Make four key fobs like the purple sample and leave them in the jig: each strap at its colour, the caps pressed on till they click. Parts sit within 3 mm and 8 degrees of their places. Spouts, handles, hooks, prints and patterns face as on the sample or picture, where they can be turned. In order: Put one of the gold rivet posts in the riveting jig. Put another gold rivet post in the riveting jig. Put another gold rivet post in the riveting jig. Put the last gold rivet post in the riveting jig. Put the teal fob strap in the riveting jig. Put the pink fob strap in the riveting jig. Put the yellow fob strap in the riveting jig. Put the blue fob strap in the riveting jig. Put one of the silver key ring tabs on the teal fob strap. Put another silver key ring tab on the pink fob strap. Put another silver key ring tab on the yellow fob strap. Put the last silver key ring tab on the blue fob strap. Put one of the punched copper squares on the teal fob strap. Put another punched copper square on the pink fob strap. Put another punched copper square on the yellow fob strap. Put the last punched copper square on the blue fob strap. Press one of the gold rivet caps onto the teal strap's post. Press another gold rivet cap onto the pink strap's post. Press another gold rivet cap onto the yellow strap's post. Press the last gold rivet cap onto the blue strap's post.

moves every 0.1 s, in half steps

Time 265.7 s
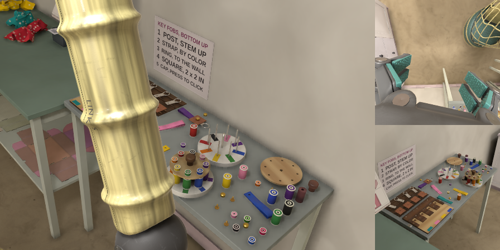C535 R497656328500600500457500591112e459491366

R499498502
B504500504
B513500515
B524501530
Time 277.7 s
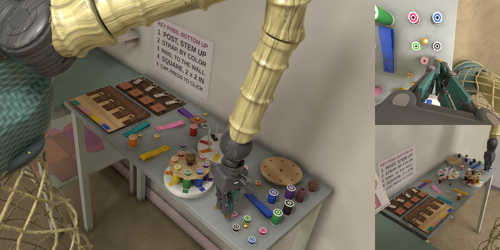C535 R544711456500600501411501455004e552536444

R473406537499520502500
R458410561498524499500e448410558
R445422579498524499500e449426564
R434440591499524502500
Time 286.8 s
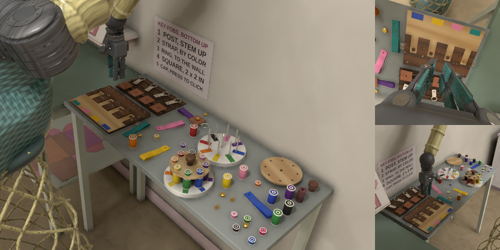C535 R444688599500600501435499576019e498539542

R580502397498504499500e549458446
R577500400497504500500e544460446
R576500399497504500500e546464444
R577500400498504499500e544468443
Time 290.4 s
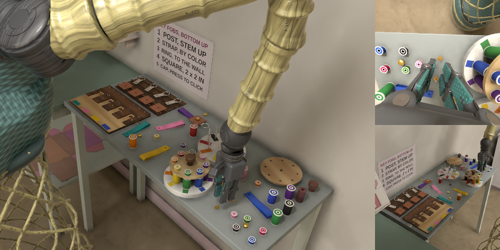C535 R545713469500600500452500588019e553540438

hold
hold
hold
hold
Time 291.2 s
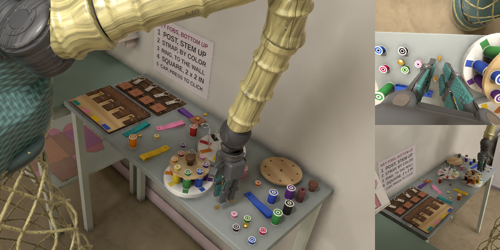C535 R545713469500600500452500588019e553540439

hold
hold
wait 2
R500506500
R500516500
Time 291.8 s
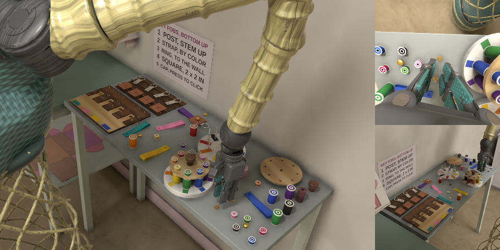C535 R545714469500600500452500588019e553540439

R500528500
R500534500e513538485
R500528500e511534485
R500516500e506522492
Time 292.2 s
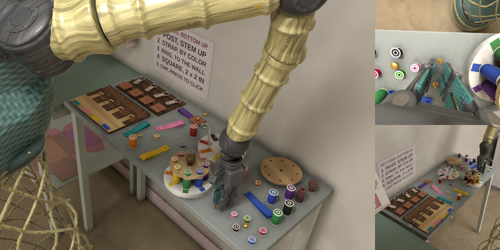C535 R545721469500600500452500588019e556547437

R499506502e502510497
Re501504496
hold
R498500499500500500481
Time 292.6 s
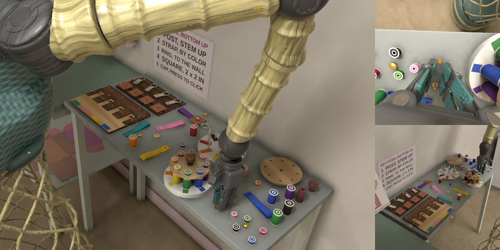C535 R545721469500600500452500588019e556549436

hold
hold
hold
hold
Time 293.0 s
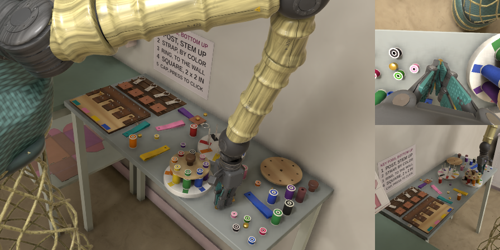C535 R545721469500600500452500588004e556549436

hold
R500488500
R499476502
R498454503e484450518
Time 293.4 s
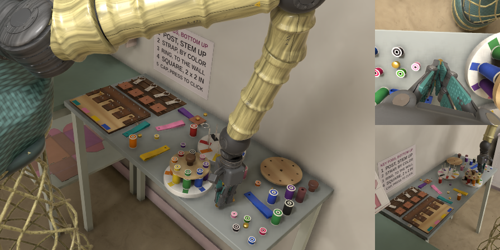C535 R545718469500600500452500588004e555546436

R496434505500498500500e475428531
R489410515500496500500e460402552
R482398524498496499500e446386582
R468398544497496500500e434386601
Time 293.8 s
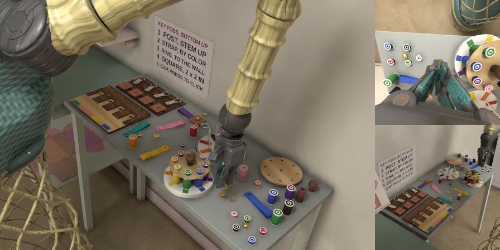C535 R543699473501600501450500586004e548527445

R453408565499494502500e430400610
R438434581e443434595
R429460591500496500500
R424484598500494500500
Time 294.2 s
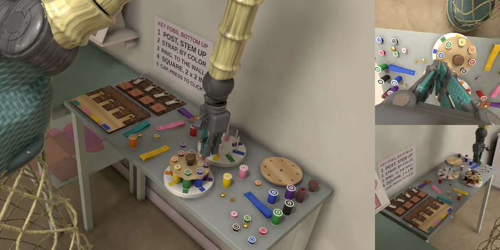C535 R529686490501600500447501585004e537512462

R423496600
R423500602502496501500e491516567
R422500604502496501500e486516574
R420500603502496501500e478514581
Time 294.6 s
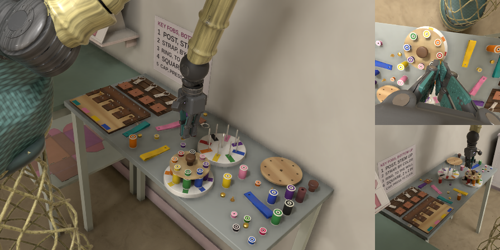C535 R515686509501600499444501583004e534514478

R423500602502496501500e473514584
R425500604502496501500e465512589
R425500604502496501500e459512587
R423500602502496501500
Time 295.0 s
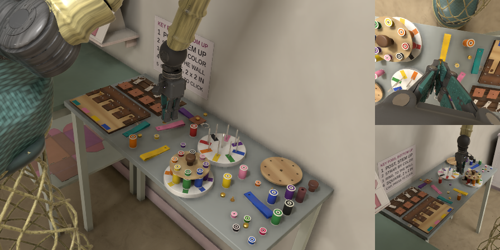C535 R496686533500600499442501581004e526517497

R423500602502496501500
R423498602502496501500
R423500602502496501500
R423500602502496501500
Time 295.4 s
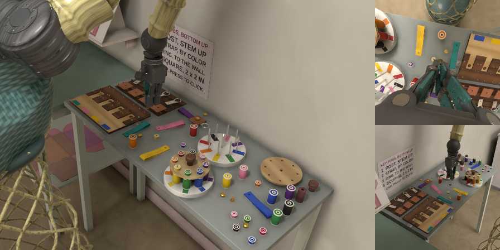C535 R480686555500600499439501579004e516520514

R424500601500496500500e459524564
R423500602502496501500e457526563
R424500601502496501500e459530559
R426500602503496500500
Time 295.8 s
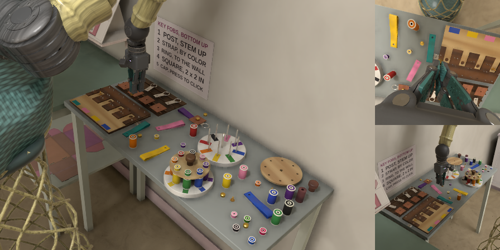C535 R463686577500600499437501578004e508526527

R424500601503496500500
R424504601502496501500e457542555
R424512601502494501500e453546558
R428530596502494501500e451560561
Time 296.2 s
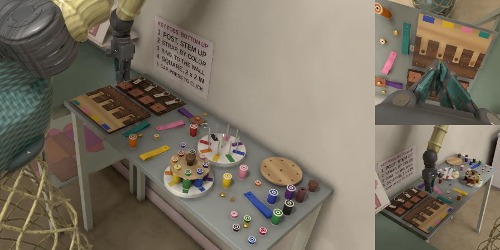C535 R447688598500600499434500575004e499536540

R435552586501494498500
R451578568
R466594547503496500500
R481590526e471576536
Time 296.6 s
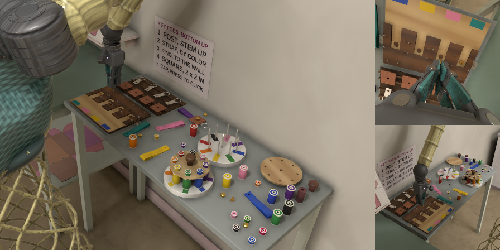C535 R437705611500600499432501573004e489554552

R495574511503496500500e478554524
R500552503e488536513
R501532498e494524508
R501514498e499506502
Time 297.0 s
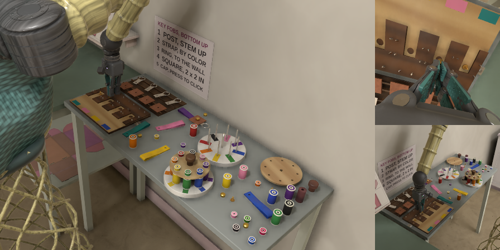C535 R436715612500600500431500572004e486563556

Re499504502
hold
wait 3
R501500498
hold
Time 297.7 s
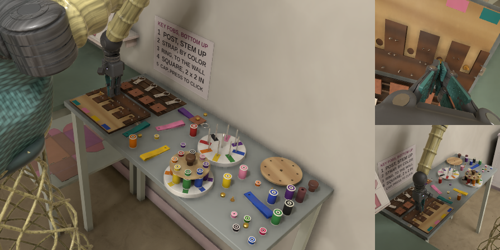C535 R436715612500600500431500572004e486563556

R501500498
hold
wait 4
R500502500
R500506500
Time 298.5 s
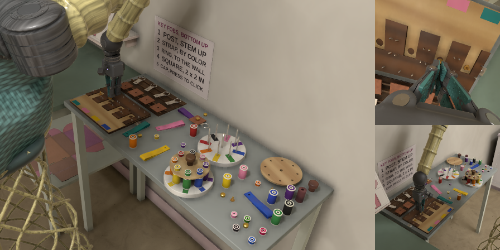C535 R437715612500600500431500572004e486563556

R500508500
R500510500
R500510500
R500510500
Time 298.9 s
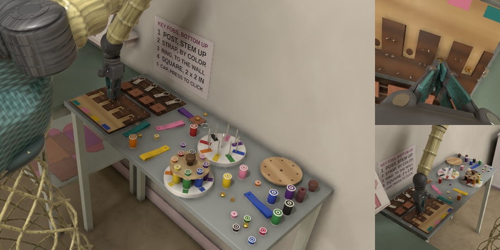C535 R437717612500600500431500572004e486565556

R500510500
R500510500
R500506500
hold
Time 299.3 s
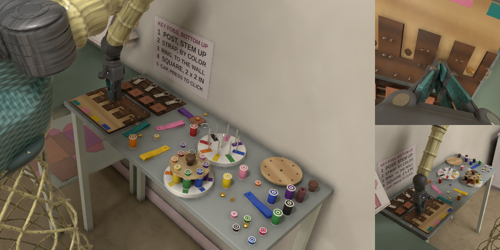C535 R437719612500600500431500572004e486567556

hold
R500500500500500500510
R500500500500500500507
hold
hold
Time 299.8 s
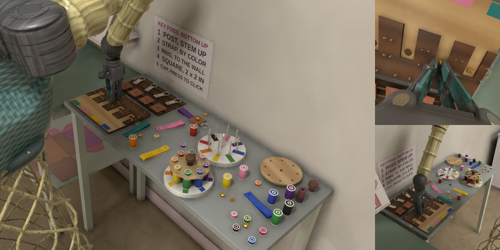C535 R437719612500600500431500572013e486567556

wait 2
R497490500
R498476499e501478496
R502454497500506500500e504460491
R509432491500512500504e510440483
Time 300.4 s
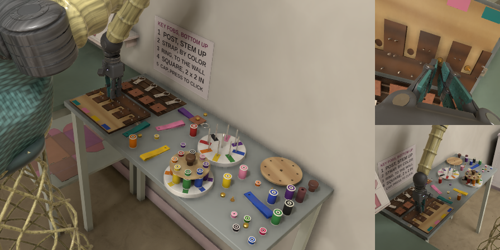C535 R437714612500600500432500573013e486562555

R523416475500518500500e522418469
R540410455499522502504e535406456
R558420434499526502500
R572436419500528500500
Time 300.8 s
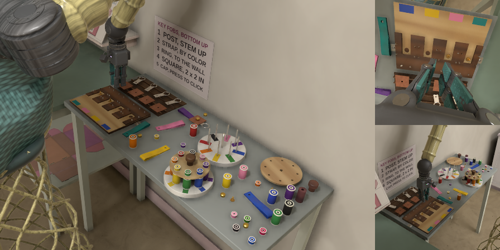C535 R445696603500600500444500583018e492543547

R580454407498526499500e546424437
R582468404497526500500e545436439
R585480404497524500500e542446442
R586488402498522499500e540452442
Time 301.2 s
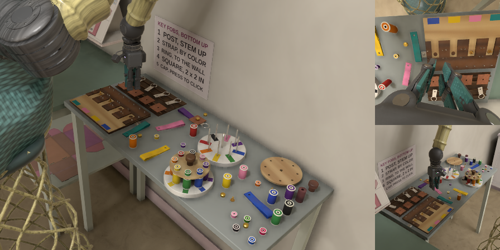C535 R462689583500600500461500592018e501528534

R585494401498522499500e537462445
R586498402500522500500e534466446
R585498404500520500500e532468449
R583500402497520500500e531472451
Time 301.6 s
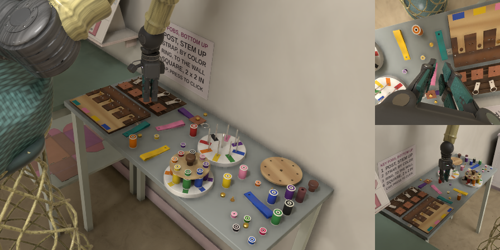C535 R480688562500600501476499597018e508520522

R583500402497520500500e529474450
R583502402498520499500e529480450
R586498402498520499500e532480446
R585498404498522499500e536484444
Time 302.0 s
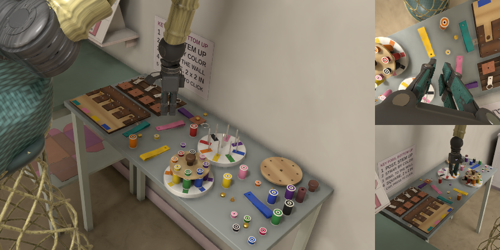C535 R499688541499600500491499600018e515515511

R585500404498522499500e536488440
R583502402498520499500e540492435
R583500402498520499500
R583498402498520499500
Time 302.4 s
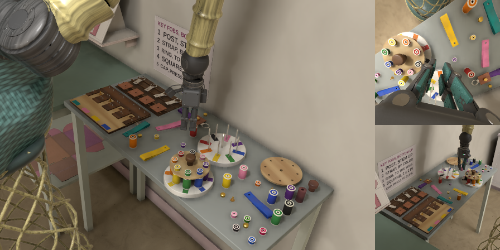C535 R515688523499600500505500600018e524513495

R585502401498520499500e546500412
R585506404498520499500
R584510405498522499500
R582518404498524499500e546520395
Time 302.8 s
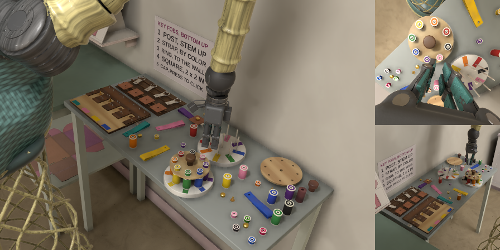C535 R535689499499600500522500598018e536515472

R584526405498524499500e541528406
R577538410498524499500e540538415
R570554420498526499500
R559568432500526497500
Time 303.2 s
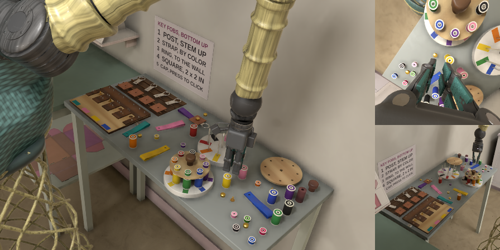C535 R552698480499600500540500592018e545524451

R543572455500522497500
R524566478498516499500e518554560
R507548493498510499500e508540570
R500528500e500522564
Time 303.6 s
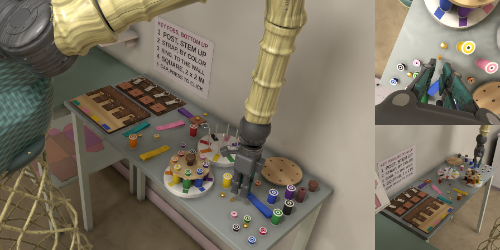C535 R558712473499600500551501586018e550535457

R500512500e498510540
Re498504520
Re497498508
Re498498503
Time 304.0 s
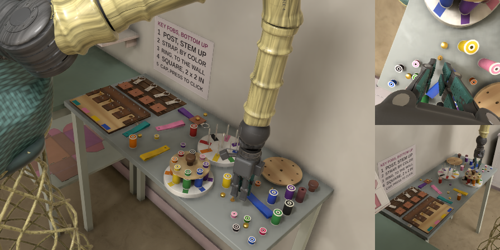C535 R558714473500600500552500586018e550537462

Re499498502
Re500500500
Re500500500
hold
hold
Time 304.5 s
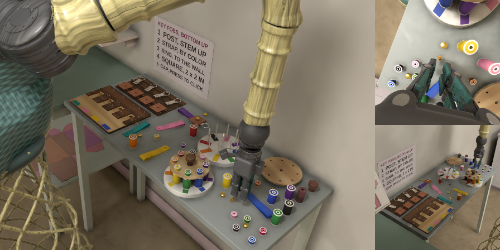C535 R558714473500600500551500586018e550537462

hold
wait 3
R497498500
hold
R499498502
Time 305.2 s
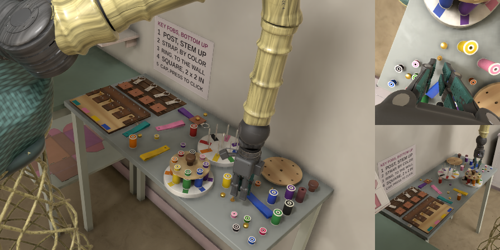C535 R558713473500600500551500586018e550536462

R499498502
hold
hold
hold
hold
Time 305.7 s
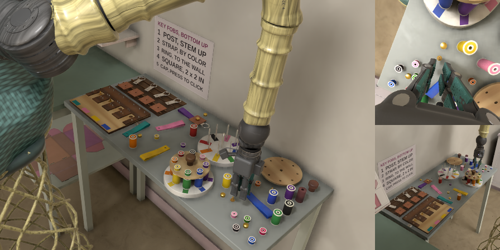C535 R558713473500600500551500586018e550536462

hold
R498506499
R497516500
R497528500
R499534502
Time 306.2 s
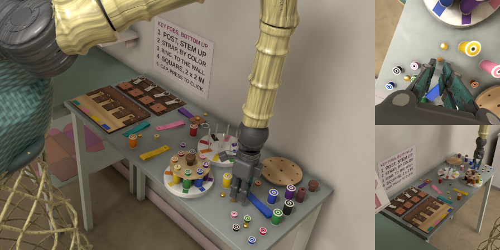C535 R557717473500600500551500586018e550539469

R500528500
R501516498
R500506497501500498500
hold
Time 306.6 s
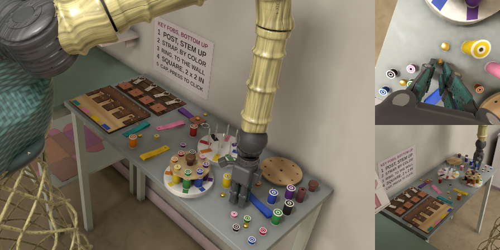C535 R558721473500600500552500586018e548544479

hold
R499498502500500500482
hold
hold
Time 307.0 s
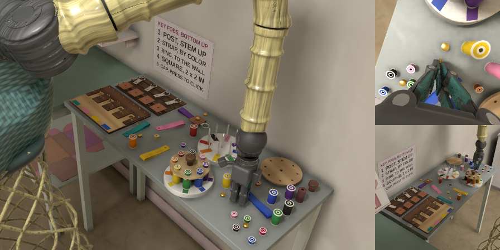C535 R557721473500600500551500586005e548544480

hold
hold
hold
hold
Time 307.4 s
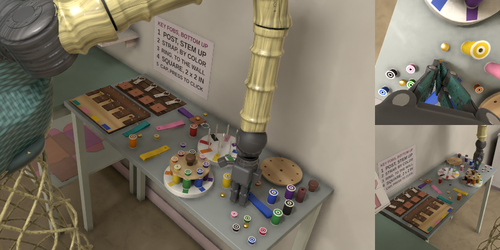C535 R557721473500600500551500586004e548544480

R500490500
R499476502
R495454504500496500500
R491434506500490500500e507438379
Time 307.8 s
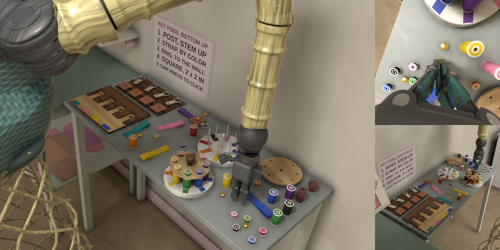C535 R557716473500600500551500586004e548539473

R479414519500482500500e496426373
R464406536499476502500e481422404
R446412560499472502500e467428466
R432424579499472502500e462436515
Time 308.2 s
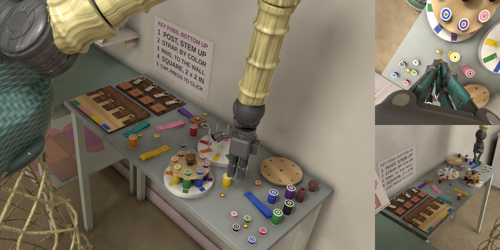C535 R553699478500600501538499592004e544522456

R421440591498472499500e460448555
R416456595500472500500e460464572
R416472595502474501500e457474590
R418484596500476503500e456484594
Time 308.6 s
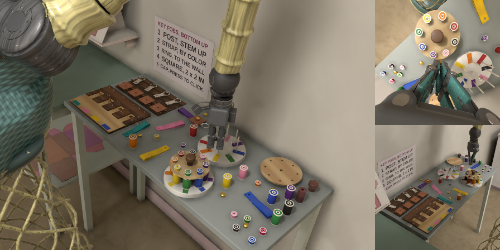C535 R534687500501600500516500599004e534513473

R417492598500478503500e455490596
R413496600502478501500e456500594
R413498600500478500500e456504587
R413500600500478500500e457508583
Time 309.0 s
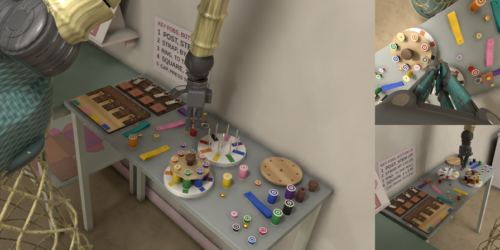C535 R516686521501600499499501600004e524512494

R417500598502478501500e460510572
R417500598502478501500e465512566
R414502598502478501500e469518559
R415500599502478501500e468520558
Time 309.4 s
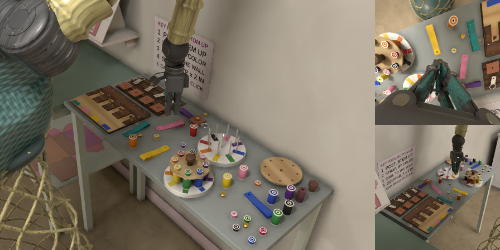C535 R498686542501600499483501599004e516514509

R414500598502478501500e469522556
R415500599502478501500e470526555
R417504598502478501500e470532555
R415508599502478501500e469536556
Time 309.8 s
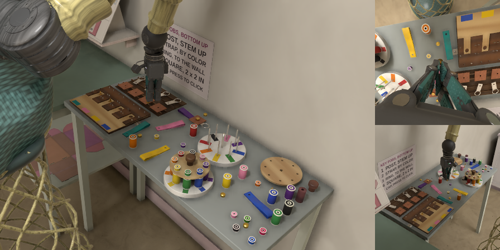C535 R480686563501600500467501594004e509520521

R417514598502478501500e469544559
R418522596502476501500e465550561
R420534593502474501500e463560565
R423548590502472501500e462572566
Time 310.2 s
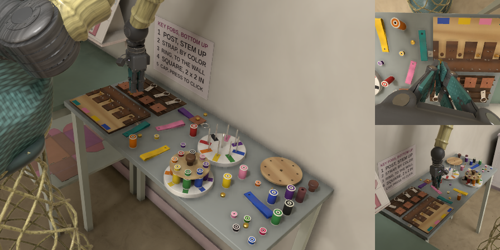C535 R462691584500600499451501587004e502531535

R432566579502470501500e462582566
R446580564502472501500
R466582540503478500500
R483574520503484500500
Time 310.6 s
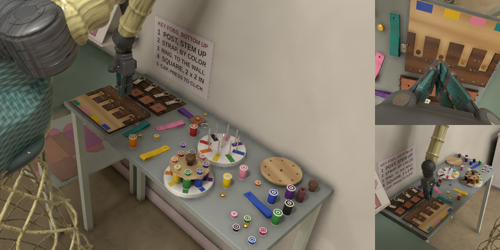C535 R450706598500600499435500576004e495549547

R495554506503490500500
R502532501500494500500
R503514500
hold
